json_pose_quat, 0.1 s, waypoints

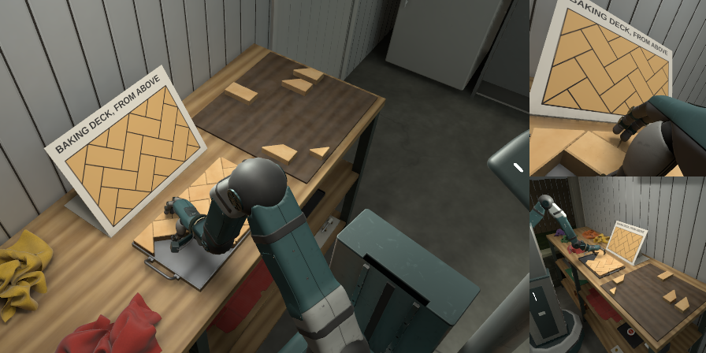R 15 -576 40, 21 -46 -86, -46 -82 33, 60, tips 15 9 124, 21 84 125, 4 84 125. Base. Camera 392 109 1114, -48 -44 -76, -70 71 3
{"arm": {"position": [0.015, -0.576, 0.040], "rotation": [0.211, 0.942, -0.208, 0.156], "gripper": 0.060, "thumb": [0.015, 0.009, 0.124], "index": [0.021, 0.084, 0.125], "middle": [0.004, 0.084, 0.125]}, "base": [0.000, 0.000, 0.000]}

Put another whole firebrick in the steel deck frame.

{"arm": {"position": [0.012, -0.573, 0.057], "rotation": [0.212, 0.943, -0.205, 0.156], "gripper": 0.058, "thumb": [0.015, 0.011, 0.124]}}
